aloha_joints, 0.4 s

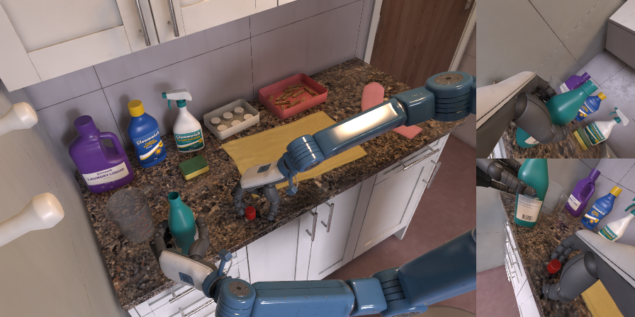R joints 71 -20 -95 60 -132 50 -124, 637 491 938, -8 14 -99, 77 64 3, 68, tips 22 21 177, 33 111 178, 9 111 178, -14 57 94, -30 55 84. L joints 16 5 66 103 54 -65 24, 632 726 1052, 90 -41 -18, -41 -91 1, 70, tips 22 -21 177, 29 -111 178, 6 -112 178, -18 -112 173, -39 -115 155. Torso joints 489. Camera 31 828 1861, 64 -31 -70, -50 -86 -7
[0.279, 0.079, 1.156, 1.792, 0.950, -1.127, 0.421, 0.51, 0.022, -0.021, 0.177, 0.029, -0.111, 0.178, 0.006, -0.112, 0.178, -0.018, -0.112, 0.173, -0.039, -0.115, 0.155, 1.239, -0.349, -1.662, 1.043, -2.299, 0.864, -2.168, 0.50, 0.022, 0.021, 0.177, 0.033, 0.111, 0.178, 0.009, 0.111, 0.178, -0.014, 0.057, 0.094, -0.030, 0.055, 0.084, 0.489]

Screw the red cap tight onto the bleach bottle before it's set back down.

[0.279, 0.079, 1.155, 1.792, 0.951, -1.126, 0.420, 0.43, 0.022, -0.031, 0.176, 0.029, -0.105, 0.177, 0.006, -0.107, 0.177, -0.018, -0.108, 0.173, -0.039, -0.107, 0.155, 1.233, -0.336, -1.642, 1.072, -2.262, 0.872, -2.461, 0.40, 0.022, 0.028, 0.177, 0.033, 0.102, 0.178, 0.009, 0.102, 0.178, -0.014, 0.057, 0.095, -0.030, 0.055, 0.085, 0.489]
